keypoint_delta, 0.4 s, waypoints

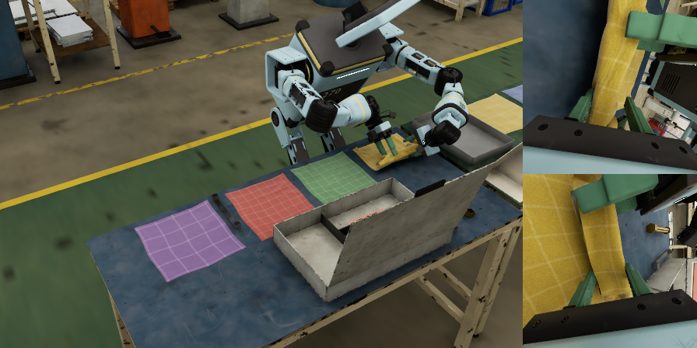R 491 1232 1740, 44 71 -55, 37 -70 -61, 52. L 579 1234 1786, -42 71 57, -37 -70 61, 54. Base. Camera 1272, -1 61 80, 100 1 0

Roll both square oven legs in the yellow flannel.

R500500500504492493496508507 L500500498503505496497495504 B500500500
